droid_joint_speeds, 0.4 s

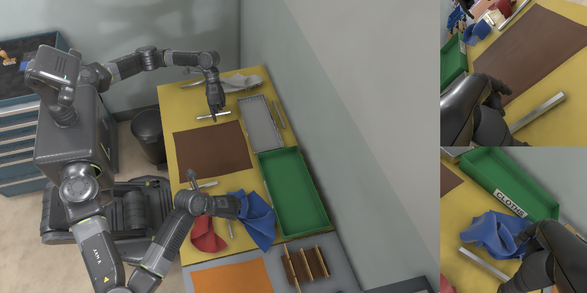R joints 80 77 -76 128 -125 68 -124, 447 -300 71, 0 0 -100, 100 1 0, 61, tips 15 -6 124, 15 94 126, 6 44 74, -10 40 66, -21 39 60. L joints 67 42 -53 87 98 -83 -58, 502 169 38, 1 0 -100, 8 100 0, 59, tips 15 2 125, 15 -100 125, 6 -43 74, -10 -40 66, -22 -39 59. Torso joints 215. Base. Camera 407 -621 1037, 7 51 -86, 97 -23 -6

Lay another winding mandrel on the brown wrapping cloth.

[0.00, 0.00, 0.00, 0.00, 0.00, 0.00, 0.00, 0.57, 0.000, 0.007, -0.002, 0.003, -0.033, -0.041, 0.000, 0.000, 0.000, 0.000, 0.000, 0.000, 0.000, 0.000, 0.000, 0.00, 0.00, 0.00, 0.00, 0.00, 0.00, 0.00, 0.65, 0.003, -0.030, -0.043, 0.003, 0.038, -0.045, 0.000, 0.000, 0.000, 0.000, 0.000, 0.000, 0.000, 0.000, 0.000, 0.000, 0.000, 0.000, 0.000]
